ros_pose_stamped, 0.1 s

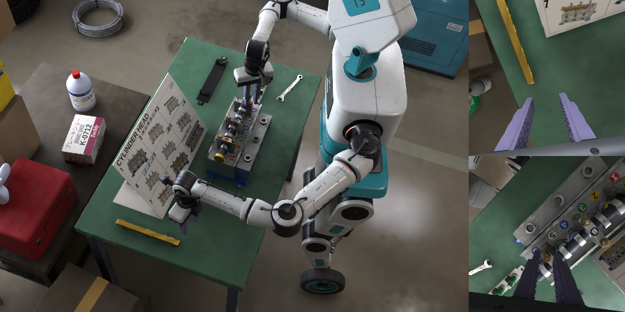R 386 -113 981, 0 0 -100, 92 38 0, 22. L 550 375 921, -1 -1 -100, -43 -90 1, 45. Base. Camera 401 1168 2517, 1 -56 -83, -100 -8 4
right_pose: {position: {x: 0.3858, y: -0.1132, z: 0.9809}, orientation: {x: 0.556, y: 0.831, z: 0.000, w: 0.001}}
right_gripper: {position: 0.0218}
left_pose: {position: {x: 0.5499, y: 0.3755, z: 0.9209}, orientation: {x: 0.976, y: -0.219, z: -0.002, w: 0.003}}
left_gripper: {position: 0.0446}
base: {forward: 0.0000, left: 0.0000, turn_left: 0.000}

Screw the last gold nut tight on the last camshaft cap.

right_pose: {position: {x: 0.3860, y: -0.1130, z: 0.9811}, orientation: {x: 0.549, y: 0.836, z: 0.000, w: 0.001}}
right_gripper: {position: 0.0271}
left_pose: {position: {x: 0.5499, y: 0.3756, z: 0.9209}, orientation: {x: 0.976, y: -0.219, z: -0.002, w: 0.003}}
base: {forward: 0.0000, left: 0.0000, turn_left: 0.001}
